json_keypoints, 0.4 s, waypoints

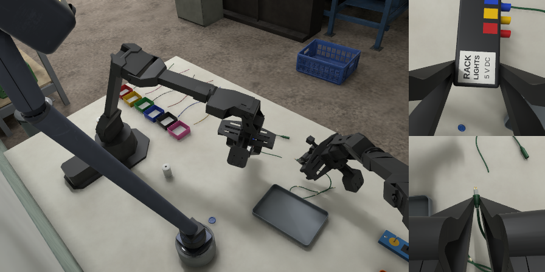R 366 -61 74, 5 64 -77, 100 2 8, 6. L 273 76 100, 11 25 -96, 45 -87 -17, 43. Camera -201 -368 789, 44 58 -69, 72 -68 -11
{"right": {"points": [359.8, -137.7, 165.8, 353.1, -61.0, 72.9, 378.8, -60.5, 75.0]}, "left": {"points": [258.9, 46.1, 215.2, 286.8, 48.4, 94.3, 258.3, 103.5, 105.2]}}

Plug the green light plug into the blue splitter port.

{"right": {"points": [347.0, -115.6, 173.0, 346.6, -38.9, 80.2, 366.4, -38.1, 82.9]}, "left": {"points": [261.2, 36.7, 231.6, 282.3, 25.5, 111.0, 278.0, 78.0, 117.1]}}
